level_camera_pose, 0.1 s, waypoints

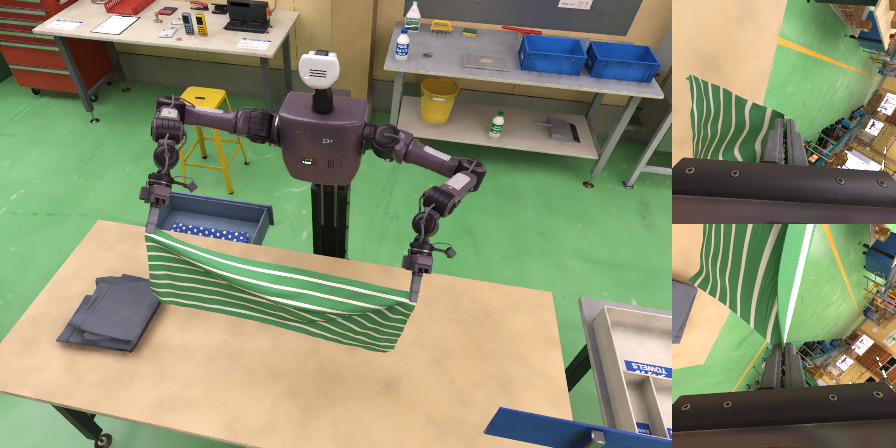R -506 922 866, -17 61 -78, 51 -62 -59, 2. L 227 1049 732, -17 63 -75, 6 -76 -65, 2. Base. Camera 2217, 1 72 70, 100 -1 0
R374730466483561422551438441002 L557762433483563425506424435002 B500500500

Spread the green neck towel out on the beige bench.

R373736466483561423548437439000 L558759432484564425502424434000
